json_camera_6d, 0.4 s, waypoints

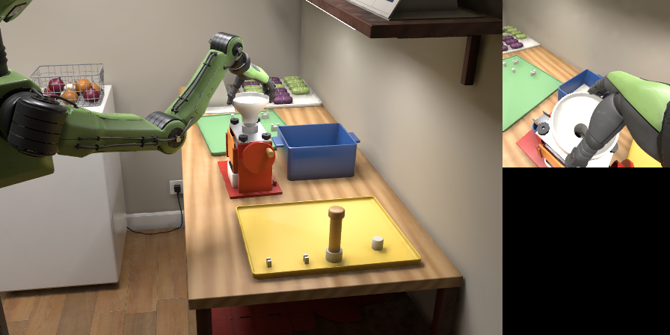R -6 -204 1658, -14 74 66, 88 -21 42, 96, tips 15 -16 121, 21 109 123, 4 109 124, -12 105 122. Base. Camera 763, -1 -91 -40
{"arm": {"position": [-0.006, -0.204, 1.658], "rotation": [-0.449, -0.645, 0.619, 0.882, -0.209, 0.422], "gripper": 0.096, "thumb": [0.015, -0.016, 0.121], "index": [0.021, 0.109, 0.123], "middle": [0.004, 0.109, 0.124], "ring": [-0.012, 0.105, 0.122]}, "base": [0.000, 0.000, 0.000]}

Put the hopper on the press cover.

{"arm": {"position": [-0.005, -0.196, 1.660], "rotation": [-0.443, -0.646, 0.622, 0.886, -0.207, 0.415], "gripper": 0.095, "thumb": [0.012, 0.002, 0.124], "index": [0.020, 0.095, 0.127], "middle": [0.004, 0.102, 0.125], "ring": [-0.011, 0.099, 0.123]}, "base": [0.000, 0.000, 0.000]}
